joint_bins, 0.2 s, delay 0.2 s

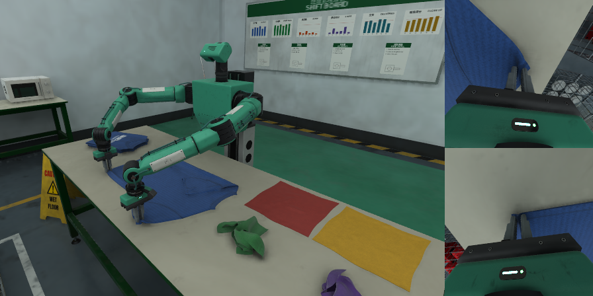R joints 90 38 -112 79 94 -69 -53, 675 -278 814, 0 -1 -100, -100 -5 0, 10. L joints 87 23 -110 51 102 -71 -60, 772 238 815, 0 -1 -100, 100 5 0, 10. Torso joints 607. Base. Camera 1148 1065 1459, -67 -64 -37, -70 72 0

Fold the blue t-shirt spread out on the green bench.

128 129 128 130 127 128 129 14 129 128 127 130 127 127 130 2 128 128 128 128
